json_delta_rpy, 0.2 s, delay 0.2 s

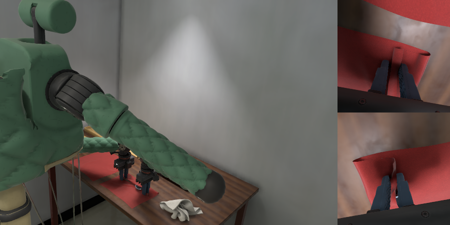R 483 -197 16, 0 1 -100, -100 -1 0, 13. L 482 -18 15, -1 0 -100, 100 1 -1, 20. Base. Camera -443 -1088 957, 71 60 -35, 67 -74 9

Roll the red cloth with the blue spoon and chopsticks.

{"right": {"position": {"x": 0.4, "y": 0.2, "z": -0.1}, "rotation": {"roll": 0.2, "pitch": 0.1, "yaw": 0.0}, "grip": 0.04}, "left": {"rotation": {"roll": 0.0, "pitch": 0.2, "yaw": 0.0}, "grip": 0.07}}
